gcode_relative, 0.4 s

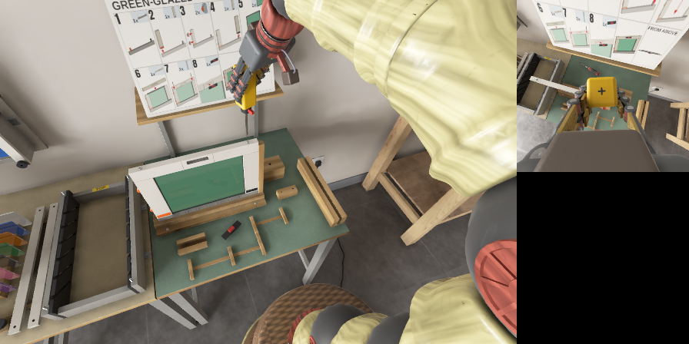R 578 18 512, 49 18 -85, 32 -95 -1, 41. Base. Head -19 52. Camera 46 167 871, 59 -20 -78, -32 -95 0

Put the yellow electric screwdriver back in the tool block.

G91 G1 X41.4 Y-35.4 Z-4.2 A0.0 B0.0 C0.0 S31.8
